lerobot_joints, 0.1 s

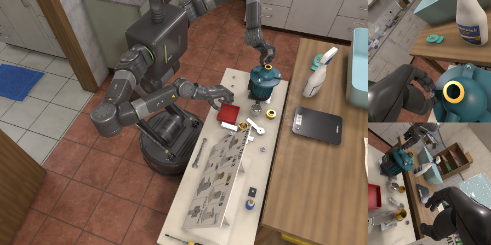R joints 110 70 -99 132 70 -38 11, 435 -156 1064, 46 8 -88, 45 84 31, 35, tips 15 22 124, 23 72 126, 6 72 125, -10 40 66, -21 39 59. L joints 122 41 -125 113 76 -92 130, 463 271 977, 0 0 -100, -46 -89 0, 16, tips 14 -31 124, 23 -60 125, 6 -63 125, -10 -42 60, -22 -41 54. Torso joints 284. Base. Camera 708 -831 1976, -33 46 -82, 85 53 -4
{"right_j1.pos": 109.9, "right_j2.pos": 69.8, "right_j3.pos": -98.8, "right_j4.pos": 132.3, "right_j5.pos": 69.9, "right_j6.pos": -38.3, "right_j7.pos": 10.8, "right_grip.pos": 37, "right_thumb_x.pos": 15.1, "right_thumb_y.pos": 21.7, "right_thumb_z.pos": 124.3, "right_index_x.pos": 23.5, "right_index_y.pos": 72.0, "right_index_z.pos": 125.9, "right_middle_x.pos": 6.0, "right_middle_y.pos": 71.9, "right_middle_z.pos": 125.3, "right_ring_x.pos": -9.8, "right_ring_y.pos": 39.9, "right_ring_z.pos": 66.4, "right_little_x.pos": -20.8, "right_little_y.pos": 39.0, "right_little_z.pos": 59.4, "left_j1.pos": 122.0, "left_j2.pos": 41.5, "left_j3.pos": -125.3, "left_j4.pos": 113.4, "left_j5.pos": 75.6, "left_j6.pos": -91.6, "left_j7.pos": 130.2, "left_grip.pos": 17, "left_thumb_x.pos": 14.3, "left_thumb_y.pos": -30.6, "left_thumb_z.pos": 124.0, "left_index_x.pos": 23.5, "left_index_y.pos": -60.4, "left_index_z.pos": 125.3, "left_middle_x.pos": 5.8, "left_middle_y.pos": -62.6, "left_middle_z.pos": 125.4, "left_ring_x.pos": -9.6, "left_ring_y.pos": -41.6, "left_ring_z.pos": 60.2, "left_little_x.pos": -21.7, "left_little_y.pos": -40.7, "left_little_z.pos": 54.4, "t1.pos": 283.6, "forward.pos": 0.0, "left.pos": 0.0, "turn_left.pos": 0.0}

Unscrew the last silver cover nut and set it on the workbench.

{"right_j1.pos": 109.9, "right_j2.pos": 69.8, "right_j3.pos": -98.9, "right_j4.pos": 132.3, "right_j5.pos": 69.7, "right_j6.pos": -38.2, "right_j7.pos": 10.9, "right_grip.pos": 37, "right_thumb_x.pos": 15.3, "right_thumb_y.pos": 21.1, "right_thumb_z.pos": 124.5, "right_index_x.pos": 23.4, "right_index_y.pos": 72.0, "right_index_z.pos": 125.9, "right_middle_x.pos": 6.0, "right_middle_y.pos": 72.0, "right_middle_z.pos": 125.3, "right_ring_x.pos": -10.7, "right_ring_y.pos": 40.0, "right_ring_z.pos": 66.0, "right_little_x.pos": -21.1, "right_little_y.pos": 38.3, "right_little_z.pos": 59.5, "left_j1.pos": 123.0, "left_j2.pos": 53.0, "left_j3.pos": -125.0, "left_j4.pos": 121.7, "left_j5.pos": 62.6, "left_j6.pos": -77.8, "left_j7.pos": 102.6, "left_grip.pos": 21, "left_thumb_x.pos": 15.3, "left_thumb_y.pos": -29.2, "left_thumb_z.pos": 124.0, "left_index_x.pos": 23.5, "left_index_y.pos": -63.5, "left_index_z.pos": 125.3, "left_middle_x.pos": 5.8, "left_middle_y.pos": -64.7, "left_middle_z.pos": 125.5, "left_ring_x.pos": -9.6, "left_ring_y.pos": -39.4, "left_ring_z.pos": 63.7, "left_little_x.pos": -21.6, "left_little_y.pos": -40.8, "left_little_z.pos": 55.4, "t1.pos": 284.2, "forward.pos": 0.0, "left.pos": 0.0, "turn_left.pos": 0.0}
